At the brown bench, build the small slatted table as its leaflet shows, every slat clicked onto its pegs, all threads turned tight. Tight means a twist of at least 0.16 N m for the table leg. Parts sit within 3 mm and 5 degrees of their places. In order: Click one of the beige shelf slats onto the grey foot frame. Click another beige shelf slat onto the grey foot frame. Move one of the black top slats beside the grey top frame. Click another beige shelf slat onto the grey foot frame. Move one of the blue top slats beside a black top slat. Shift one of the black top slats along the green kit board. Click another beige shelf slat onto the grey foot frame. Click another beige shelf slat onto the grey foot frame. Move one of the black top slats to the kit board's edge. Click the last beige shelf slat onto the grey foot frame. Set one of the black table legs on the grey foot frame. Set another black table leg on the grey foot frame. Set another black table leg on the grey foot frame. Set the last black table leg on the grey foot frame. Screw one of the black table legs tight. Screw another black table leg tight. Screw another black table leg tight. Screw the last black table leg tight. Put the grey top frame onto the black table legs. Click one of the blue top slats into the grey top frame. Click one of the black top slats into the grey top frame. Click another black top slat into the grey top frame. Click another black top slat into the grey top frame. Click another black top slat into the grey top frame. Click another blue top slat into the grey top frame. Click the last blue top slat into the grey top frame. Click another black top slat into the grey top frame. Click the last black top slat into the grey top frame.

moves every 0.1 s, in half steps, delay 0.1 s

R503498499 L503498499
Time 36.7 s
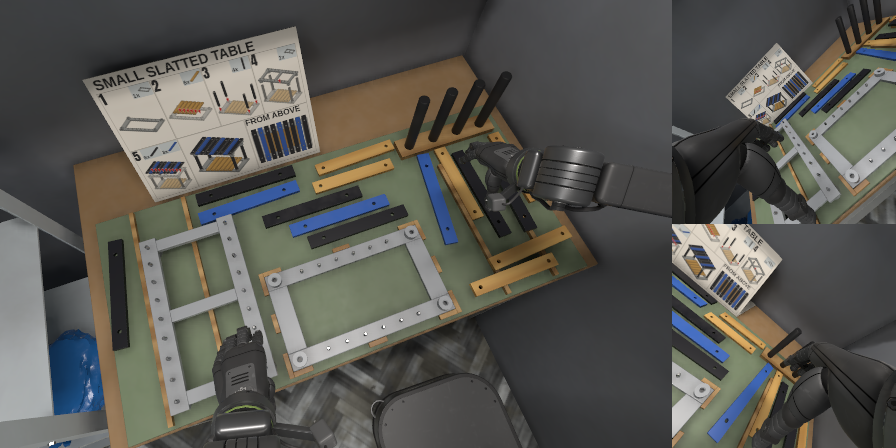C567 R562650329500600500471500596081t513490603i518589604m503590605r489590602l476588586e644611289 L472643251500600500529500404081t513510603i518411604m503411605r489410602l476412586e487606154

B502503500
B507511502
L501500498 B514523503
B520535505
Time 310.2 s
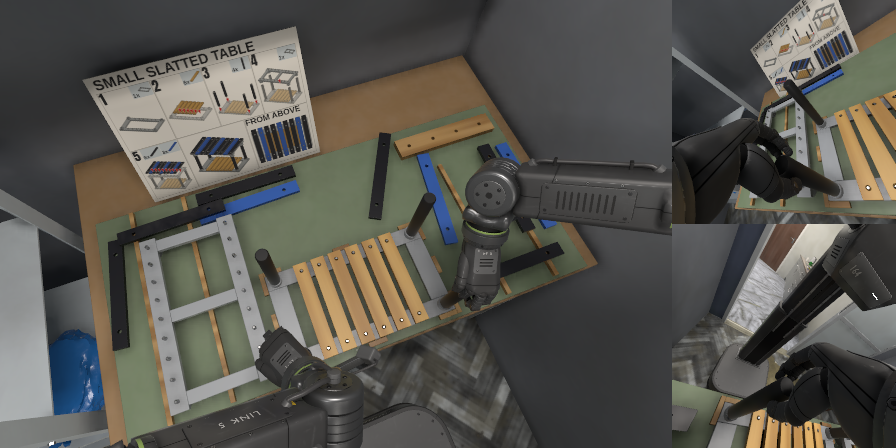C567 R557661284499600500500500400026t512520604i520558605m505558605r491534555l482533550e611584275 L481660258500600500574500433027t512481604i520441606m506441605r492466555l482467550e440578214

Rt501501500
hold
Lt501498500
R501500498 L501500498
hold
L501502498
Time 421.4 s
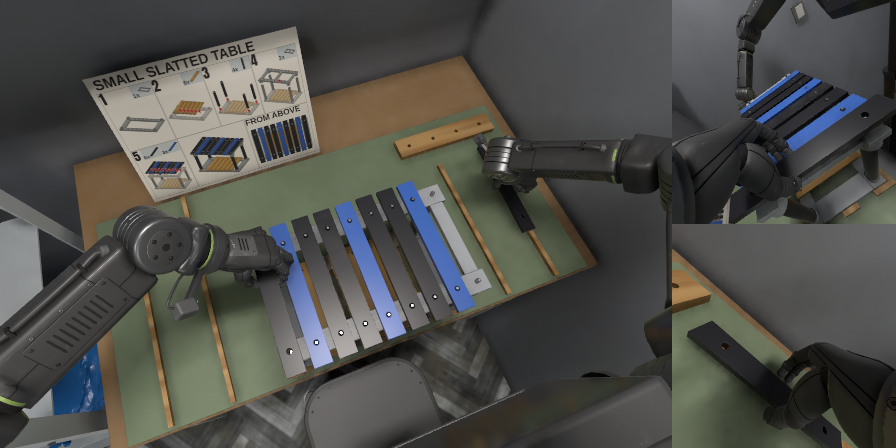C567 R602700354500600500596500529040t512513605i520565606m505565605r491534555l482533550e618607305 L472647284507599486406502466025t513480605i520443606m505442605r491464547l482465543e408598222

L498508495503498491500
L498508495505500485500t503480494
L495508496506500483500
L497506497505500485500
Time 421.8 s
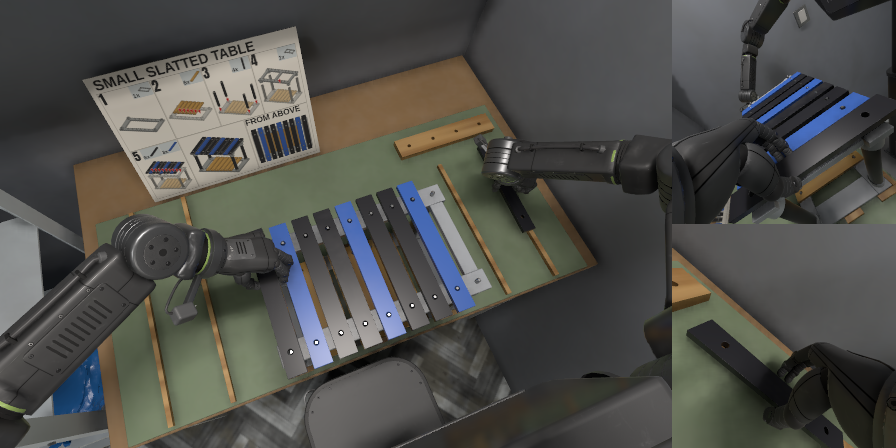C567 R602701354500600500596500529040t512513605i520565606m505565605r491534555l482533550e618607305 L472649284513598488406508465025t512480605i520443606m505442605r491464547l482465543e407599220

hold
hold
hold
L501498498
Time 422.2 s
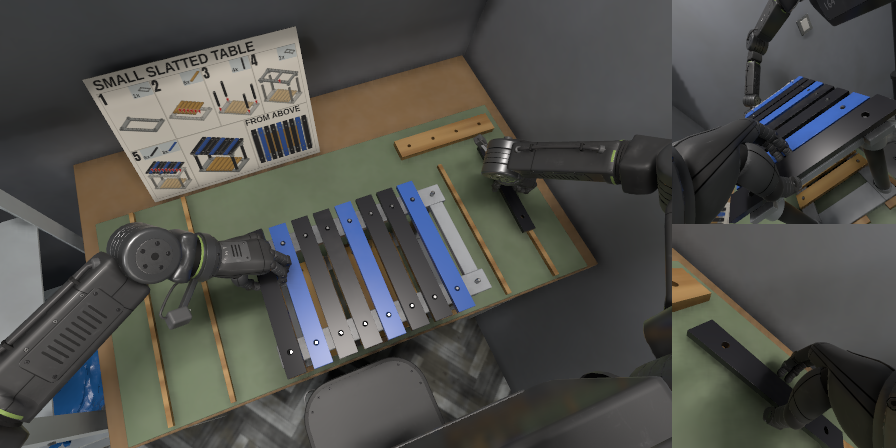C567 R602701354500600500596500529040t512513605i520565606m505565605r491534555l482533550e618607305 L472650284518598490407513466025t512480605i520443606m505442605r491464547l482465543e407601218

hold
R501498498500498500500t500505500i500495500m500495500 Lt502489498i499509498m500501500
L501500498t500501500i500501500m500501500
R501498498500496500500t500505500i500494500m500495500 Li500499500m500499500
Rt500505500i500494500m500495500 Lt500501500i500498500m500498500
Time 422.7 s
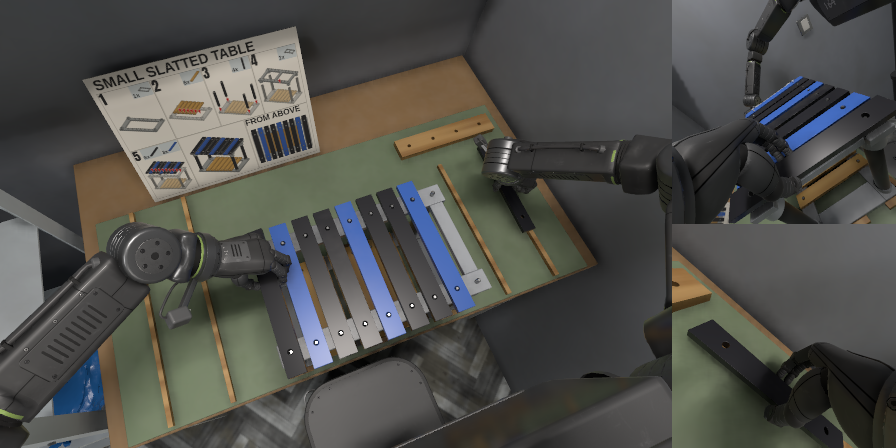C567 R602701354500600500595500530033t512516605i520561606m505562605r491534555l482533550e618607305 L472650284518598490407513466027t512481605i520443606m505442605r491464547l482465543e407601218

R501498498502496501500t500505500i500494500m500495500 L501494498501500503500t500501500i500498500m500497500
Rt500500499i500499500m500495500 L501488496504500508500t500502500i500498500m500497500
R499500497500496500500t501506499i500497499m500499499 L502482494505500515500t500504500i500494499m500496500r500500501l500500502
Rt501515497i499493498m500496498r500500498l500500499 L501480492505502521500t501502500i500496499m500498500r500501505l500501503
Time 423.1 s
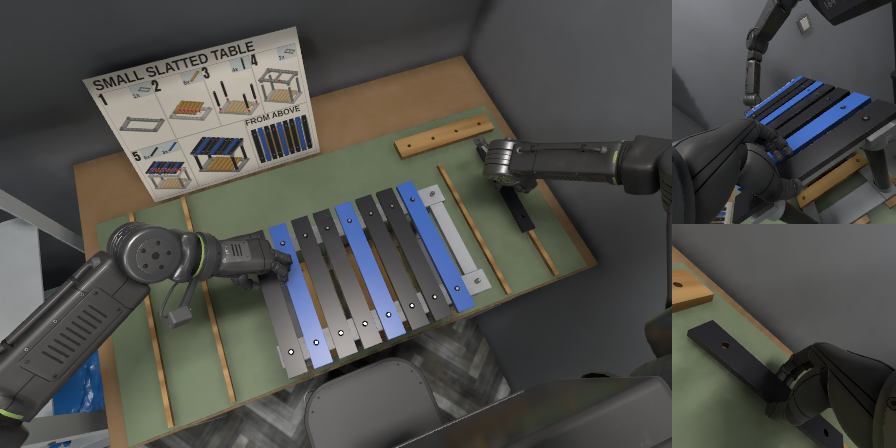C567 R602701354500600500595500532028t512517605i520558606m505557606r491534555l482533550e619607305 L472649284517598490407512466031t512483605i520440606m505439605r491464547l482465543e407601218

R501500498500496500500t502522494i499490497m500493497l500500498 L500482483506502525500l500502505
R501498498500496500500t502522493i499489497m500491497r500500498 L495488468507502528500r500501502
Rt502522493i499488496m499490496r500500498l501500498 L492496459507500528500r500500502l500500502
R501498498500496500500r500500498l501500498 L489500454507500526500l501500501
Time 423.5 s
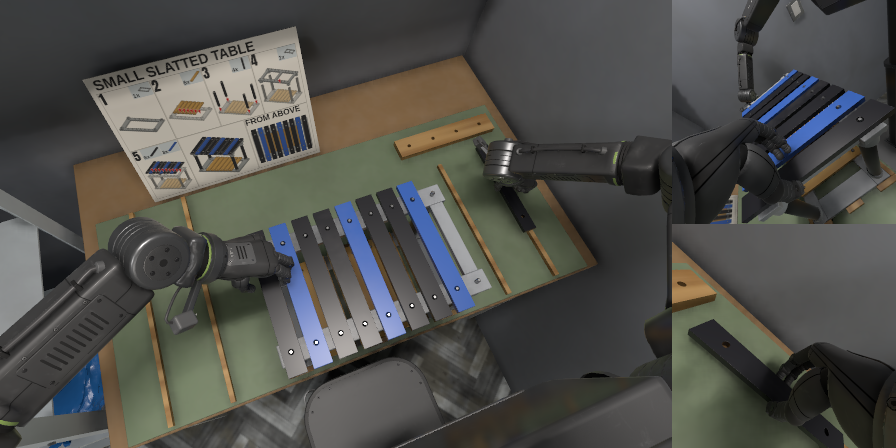C567 R602701354500600500594500534025t513520604i520557606m506557605r492534553l482533548e619607305 L471647282503600493406501467036t513485605i520436605m505437605r491466552l481467547e407598218

Rr500500498 L492506459505500521500l501500501
Ri498488497m500490497r500500498l500500498 L493510472r500500502l501500501
L497516486l500500501
Rr500500498l500500498 L498520493l500500501
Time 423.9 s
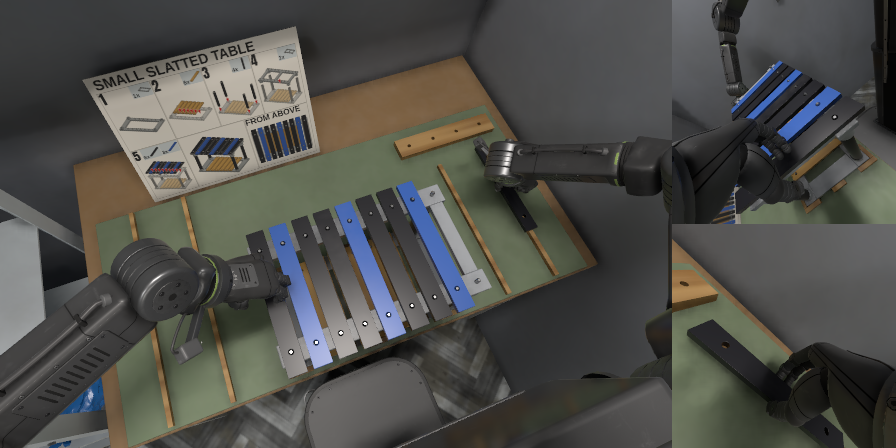C567 R602701354500600500594500535025t513520604i520557605m505557605r492534551l483533546e619607305 L469647276491600497406490466036t513485605i520436605m505437605r491466554l482467549e406596213

L501520496
L499522497r500501501
Rr500501498l500501499 L497522497499502502500m501498501
hold
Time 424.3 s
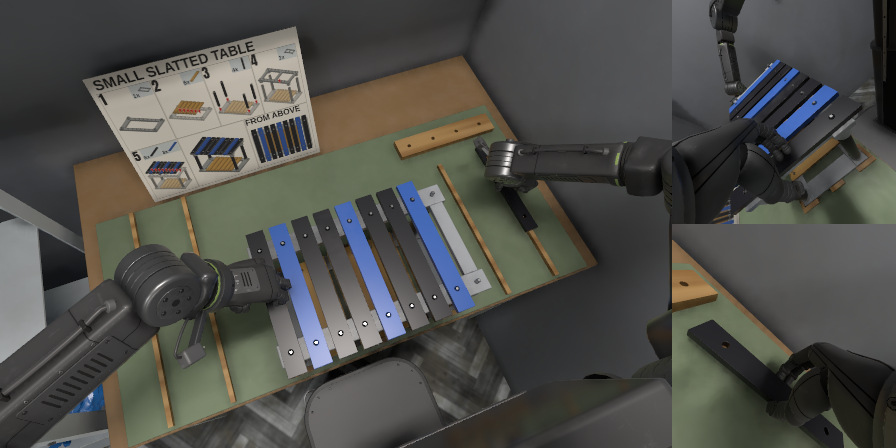C567 R602701354500600500594500535025t513520604i520557606m505557605r492534549l482533544e619607305 L470649275491600497406490466034t513485605i520438604m505438604r491466555l482467550e406597213

L495520496i500497502m501496502
Li500496502
L495520496m501495502
Li500495502m501494502
Li501494502
Lm501493502
Li501493503
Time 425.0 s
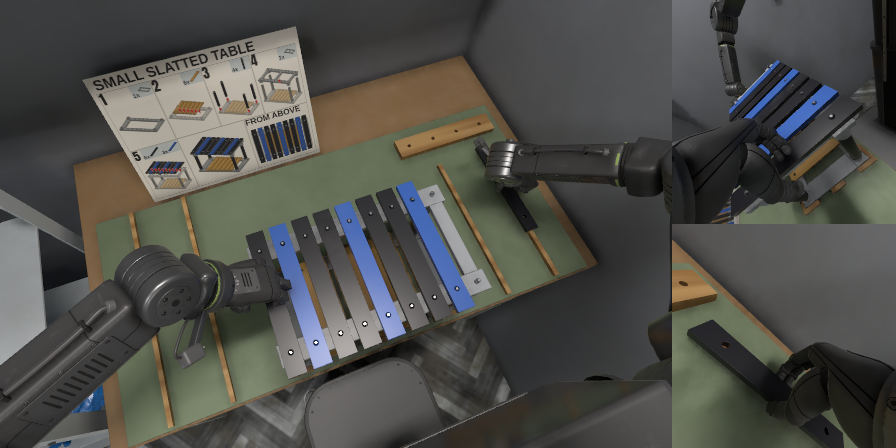C567 R602701354500600500594500535025t513520604i520557606m505557605r492535547l482534543e619607305 L470649276492600498406491467034t513485605i520439604m505439604r491467556l482467550e406597213

R496498501 Li501492503m501492503
hold
Li501491502m500493502
Li501490501
Lm500493501
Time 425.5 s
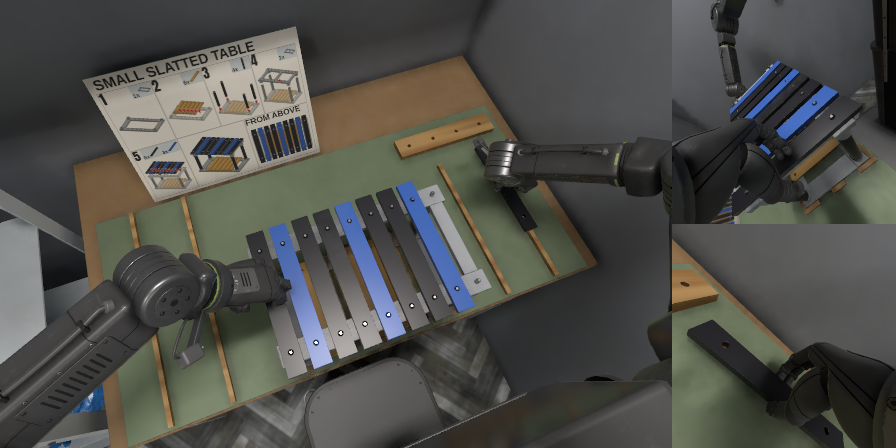C567 R602701354500600500594500535025t513520604i520557606m505557605r492535547l482534543e619607305 L470648275492600498406492467035t513485605i520439606m506437606r491467556l482467550e406597213

Li501490501
R498494499 Lt500501500i501489500m500493501
R498478499500498500500 L497520497t500502500i501487500m500492501
R497458497500494500500 L497516497i501486500m500492501
R493440489500482500500e533462486 L499508497m500492501
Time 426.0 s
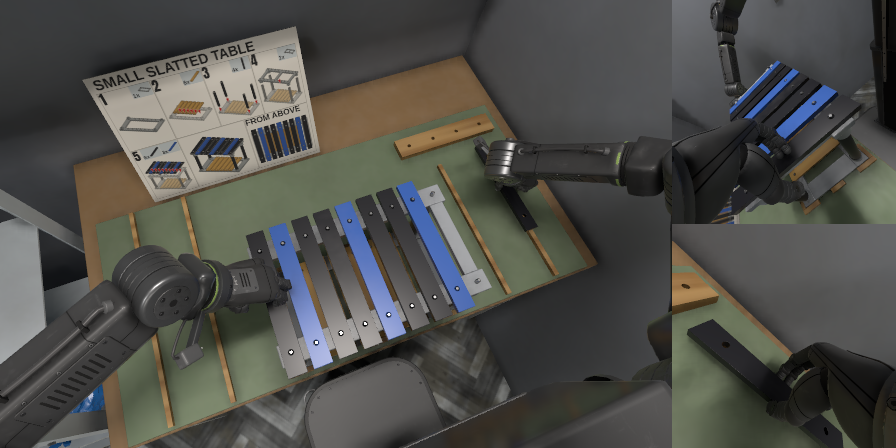C567 R602699354500600500593500536025t513520604i520557606m505557605r492535547l482534543e619607305 L469649275492600498406492467038t513486605i520437605m506435605r491467556l482467550e406597212

R488430481500466500500e544454478 L499502497i501486500
R481426470500448500500 L501494498
R475424463500432500500 L501488498
R473422458499424502500 L498482495499498502500
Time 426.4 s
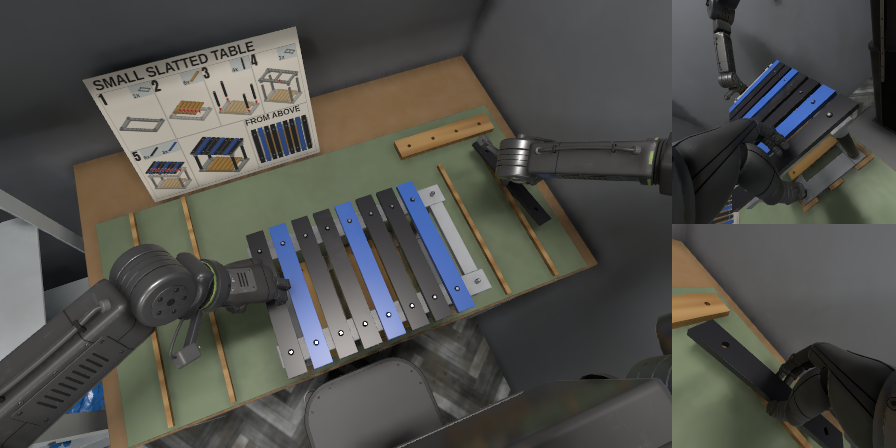C567 R599688351500600500584500554025t513520604i520557606m505557605r492535547l482534543e626600302 L469648275491600497406490467046t513487605i520427605m506430605r491467556l482467550e406597212

R472422456499420502500 L493476491i500506500m500502500
R468420452500420500500 L485478488500496500500i499510501m500506500
R467420452500418500500 L478482485501496498500i499509500
R468420454500420500500 L472486483501494498500
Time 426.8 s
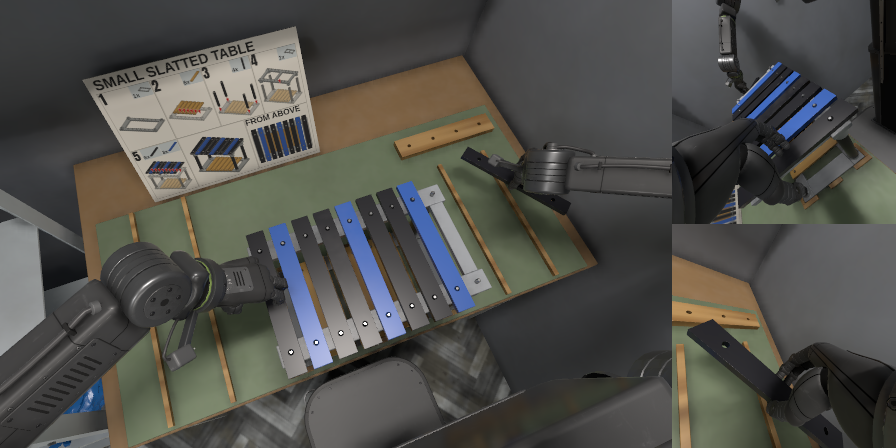C567 R594675344500600500552500585025t513520604i520557606m505557605r492535547l482534543e638595291 L467645274490599496407490466043t513487605i520431606m506432606r491467556l482467550e406596211

R470422455500420500500 L468490482503494497500
R472422456500420500500 L465492479501492496500i500501500m500501499
R470422455499418502500 L461492477501492496500
R470422455501418503500 L460492477501492496500
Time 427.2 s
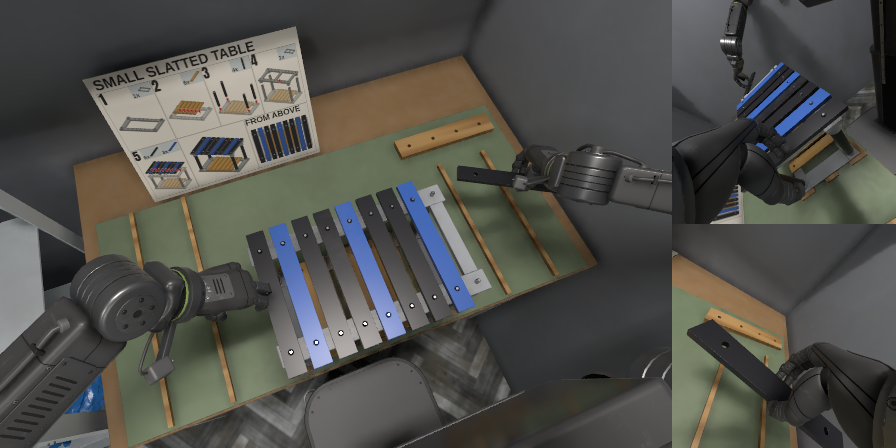C567 R589662337500600500508500600025t513520604i520557606m505557605r492535547l482534543e648595277 L462643272493600497408492462041t513487605i520434605m506434605r491467555l482467550e405595204

R467422456501418503500 L460492477501492498500
R467426456499420502500 L460492477501492498500
R465430455500420500500 L460492477501492496500
R461440456500418500500 L460492477503492497500
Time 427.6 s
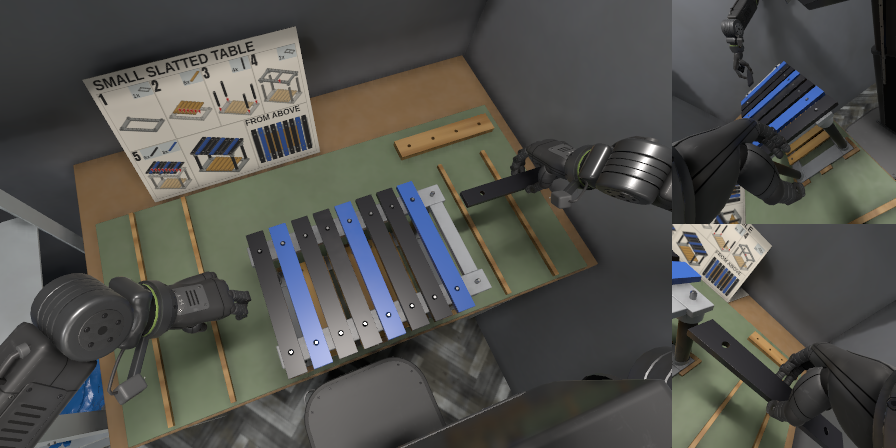C567 R584649330500600500463500593025t513520604i520557606m505557605r492535547l482534543e654597265 L455642268494600497410494458040t513487605i520435605m506434605r491467555l482467550e406595195

R457446454499418502500 L460492477503492497500
R453456453499418502500 L461492477501492498500
R449462454497420501500 L461492477501492496500
R442474453497418501500 L465492479
